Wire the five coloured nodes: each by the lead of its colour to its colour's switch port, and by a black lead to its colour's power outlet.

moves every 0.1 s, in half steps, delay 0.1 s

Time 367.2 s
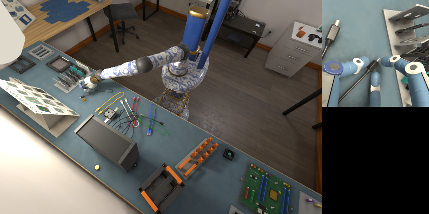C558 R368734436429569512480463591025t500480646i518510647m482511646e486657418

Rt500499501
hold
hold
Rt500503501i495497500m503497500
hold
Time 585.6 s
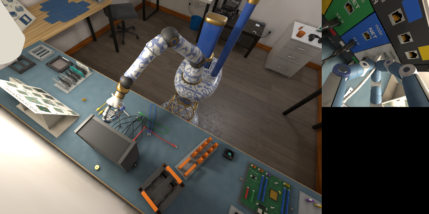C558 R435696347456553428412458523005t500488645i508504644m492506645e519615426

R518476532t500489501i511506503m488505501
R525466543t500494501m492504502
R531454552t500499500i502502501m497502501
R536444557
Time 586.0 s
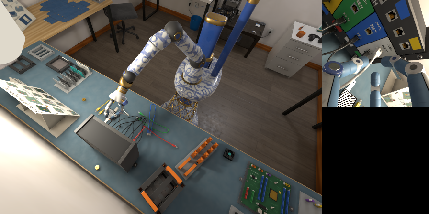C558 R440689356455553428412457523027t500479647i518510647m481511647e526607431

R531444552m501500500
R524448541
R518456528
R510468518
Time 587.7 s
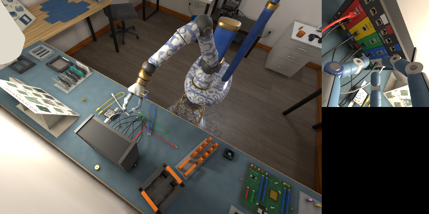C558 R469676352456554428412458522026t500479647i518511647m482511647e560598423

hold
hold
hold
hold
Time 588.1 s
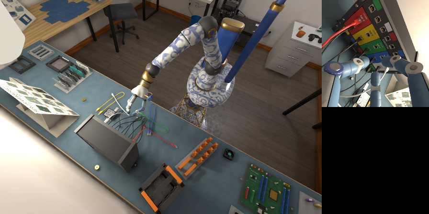C558 R471676351456554428412458523026t500479647i518511647m482511647e561598423

hold
hold
R510496511
R520494521501496498500
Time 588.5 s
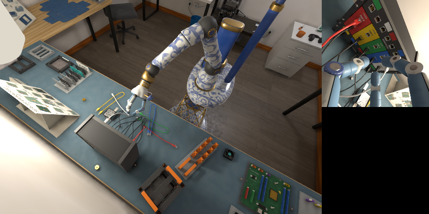C558 R471676351456554428412458522026t500479647i518511647m482511647e562598423

R537504532504492498500
R551522536509486496500
R568542535513480494500
R577560535514474492500
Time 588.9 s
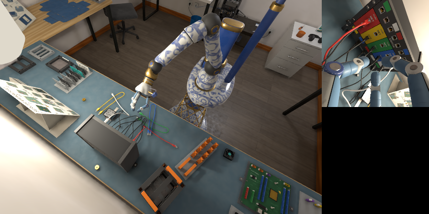C558 R480678357462557427410459514026t500479647i518511647m482511647e566595426

R579576532516472493500
R578586526518472494500
R565598512516476493500
R548606499512482496500
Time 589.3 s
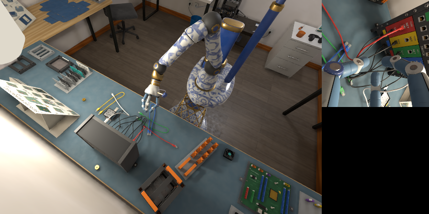C558 R497695363478567429408462493026t500479647i518511647m482511647e563596426

R526604488507488497500
R515596483504494498500
R507576481504496498500
R502560482
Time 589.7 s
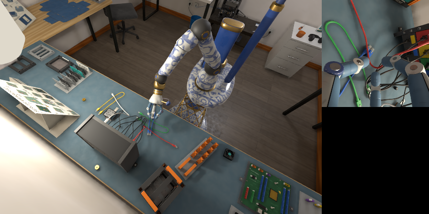C558 R502716361485570430408465484026t500479647i518511647m482511647e551605421

R498544487
R500530493
R500514496
hold
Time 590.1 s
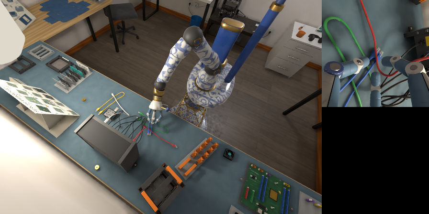C558 R502724358486571431408465483026t500479647i518511647m482511647e546609418

hold
hold
R498500499505500496500
R498502496511498490500
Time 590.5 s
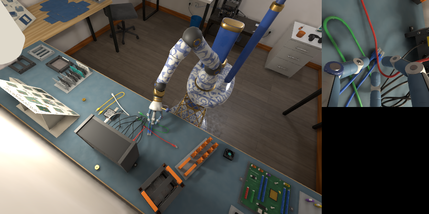C558 R502725358486572432407466483026t500479647i518511647m482511647e546609418

R496502495517496484500
R495506497520496482500
R494508494522496479500
R493512493524496477500
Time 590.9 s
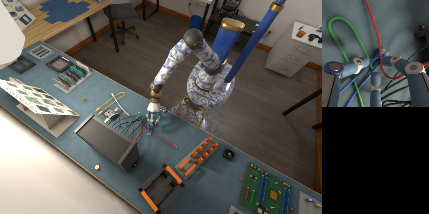C558 R502726357498581442405481476026t500479647i518511647m482511647e547610413

R494516494525496478500
R496518495524496480500
R498522496518496483500
R498524499512498488500
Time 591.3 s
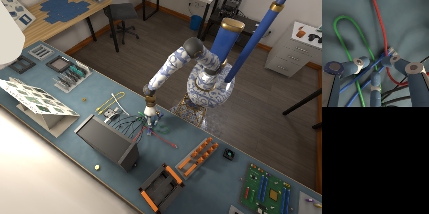C558 R501730357513589456404500472026t500479647i518511647m482511647e546616403

R498522499508500495500
R501516498504500498500
R508510498
R515504498
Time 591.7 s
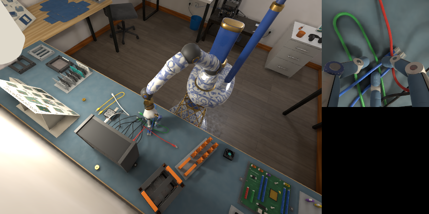C558 R501734357516590459404504472025t500479647i518511647m483511647e544619401

R524500496m499499500
R528498496
R528500496
R525500497
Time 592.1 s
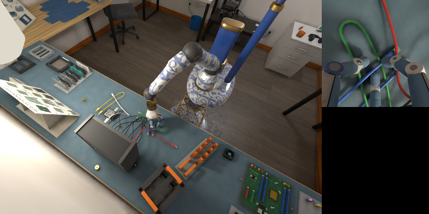C558 R506734356515590459404503472026t500479647i518511647m482510647e546617401

R521498496
R515498498
R507492500499500502500
R500482500495500504500
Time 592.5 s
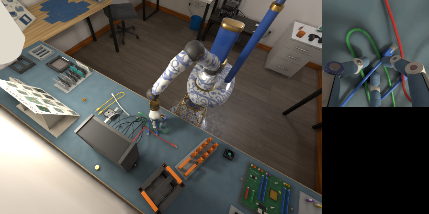C558 R510733355515590458404503472026t500479647i518511647m482510647e548615401

R498474499490502508500
R500474500484502514500
R501476498480502518500
R501478498479504520500
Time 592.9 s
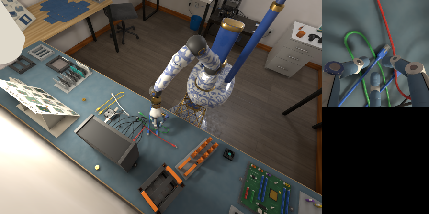C558 R510728355506586449404491473026t500479647i518511647m482510647e550610408

R501482498478504521500
R499486497478504521500
R499492497480502518500
R500494496482502515500
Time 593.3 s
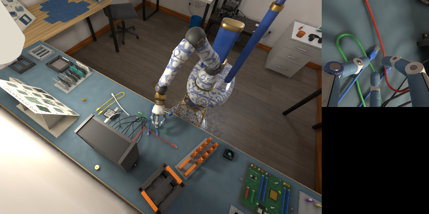C558 R509725354492577436406473479026t500479647i518511647m482510647e548608417

R500496496485502512500
R499498497489500510500
R498498499494500506500
hold
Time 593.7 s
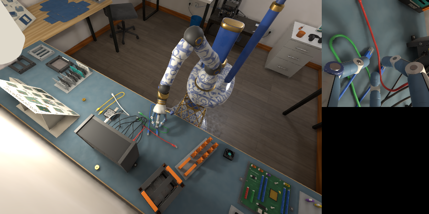C558 R509724353487571431408465482026t500479647i518511647m482510647e547608419

hold
hold
R500504493502496501500
R499508486503492499500
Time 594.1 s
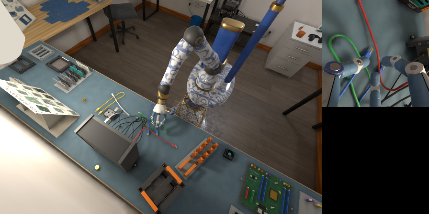C558 R509724352487571431409464481026t500479647i518511647m482510647e547608418

R499512478503486499500
R499516471503482499500
R500522469504482500500
R500528469506482499500
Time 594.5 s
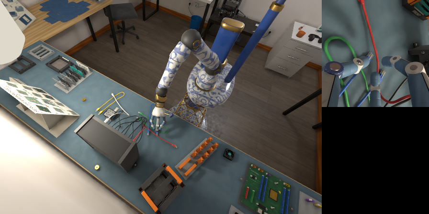C558 R509727348494572431411465471026t500479647i518511647m482510647e545611416

R499528478504486500500
R499528486502490501500
R500522493
R501518498
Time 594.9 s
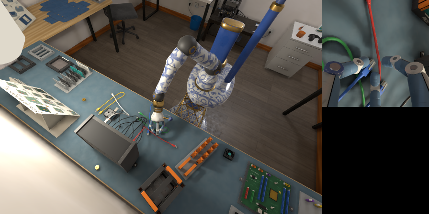C558 R509734343501574433414466462026t500479647i518511647m482510647e540618412

R500510507
R501504514
R498502518t500498501
R498502518m499500500
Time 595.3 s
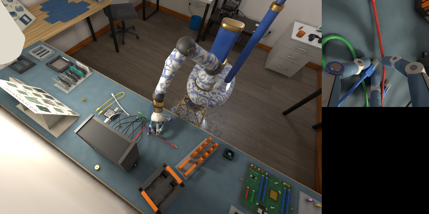C558 R509735345500574433414466462024t500482646i518511647m483510646e539618413

R500504512491500499500t500497502
R500504507482500498500t500496502
R500504504479500499500t500495502
R499504502481500500500
